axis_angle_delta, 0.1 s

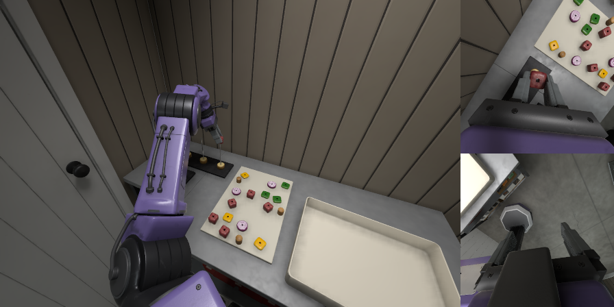R 374 -403 356, 0 0 -100, 0 -100 0, 94. L 461 674 193, 30 -22 -93, -60 -80 0, 31. Base. Head 55 36. Camera 101 72 620, 46 66 -59, 82 -58 0

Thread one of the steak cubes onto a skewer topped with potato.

right position: 0.0 0.0 0.0
left position: 0.0 -0.1 -3.8; gripper: 2.8
base: 0.0 0.0 0.0
head: -0.1 0.0
